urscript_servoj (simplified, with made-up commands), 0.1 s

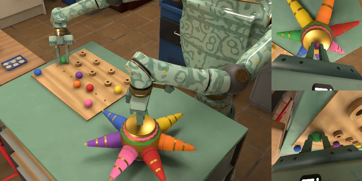R joints 50 69 -55 42 144 -83 -67, 453 -611 885, 35 40 -85, -75 66 0, 31. L joints 78 -2 -53 55 103 -136 -142, 574 24 1013, 0 -1 -100, 85 53 0, 16. Torso joints 355. Base. Camera 1050 468 1700, -54 -53 -65, -69 72 -2
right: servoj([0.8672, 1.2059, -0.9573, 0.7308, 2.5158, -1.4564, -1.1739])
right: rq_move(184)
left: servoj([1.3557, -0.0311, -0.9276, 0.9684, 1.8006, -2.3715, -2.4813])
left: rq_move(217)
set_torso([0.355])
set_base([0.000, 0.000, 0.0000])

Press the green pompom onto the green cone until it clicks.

right: servoj([0.8622, 1.2620, -0.9509, 0.8387, 2.5060, -1.4423, -1.1409])
right: rq_move(255)
left: servoj([1.3503, -0.0314, -0.9280, 0.9659, 1.7934, -2.3660, -2.4897])
left: rq_move(255)
set_base([0.000, 0.000, 0.0001])
